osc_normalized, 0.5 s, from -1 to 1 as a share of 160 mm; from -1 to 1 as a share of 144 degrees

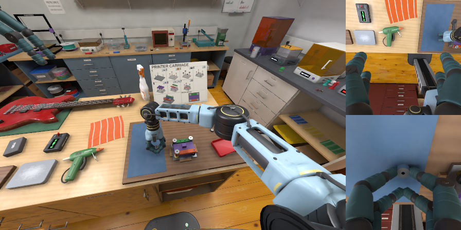R 439 18 901, -29 0 -96, -1 -100 0, 14, tips 19 -15 130, 19 15 131, -19 6 127, -19 -6 127. L 476 305 1351, 0 0 -100, 0 -100 0, 112, tips 19 66 131, 19 -66 131, -19 -66 131, -19 66 131. Base. Head -10 45. Camera 134 -13 1448, 69 -12 -71, -17 -98 0

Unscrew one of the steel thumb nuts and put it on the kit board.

[0.004, 0.005, 0.090, -0.001, 0.000, -0.014, 0.60, 0.000, -0.113, 0.037, 0.000, 0.162, 0.062, 0.000, 0.081, 0.032, 0.000, -0.084, 0.031, 0.000, 0.000, 0.000, 0.000, 0.000, 0.000, -1.00, 0.000, 0.000, 0.000, 0.000, 0.000, 0.000, 0.000, 0.000, 0.000, 0.000, 0.000, 0.000, 0.000, 0.000, 0.000, 0.000, 0.000]
